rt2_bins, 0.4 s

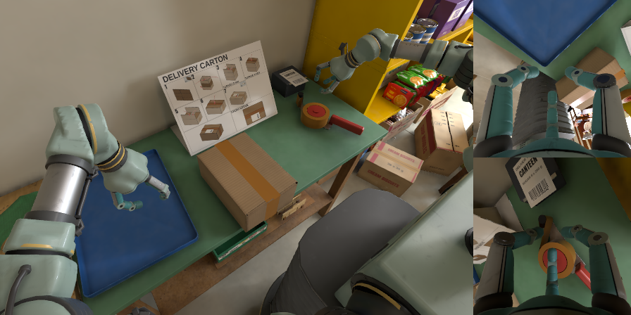R 645 -431 132, 53 10 -84, -75 -39 -53, 37, tips 0 -24 145, 22 12 145, -26 16 145. L 499 336 223, 0 -18 -98, 94 -32 6, 50, tips 0 32 147, 29 -16 147, -29 -16 147. Base. Camera 125 335 733, 52 -35 -78, -57 -82 -2

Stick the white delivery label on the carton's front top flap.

0 156 127 132 151 118 68 180 128 124 129 131 130 129 128 128 129 128 128 128 128 128 128 166 128 128 128 128 128 128 128 128 128 128 128 128
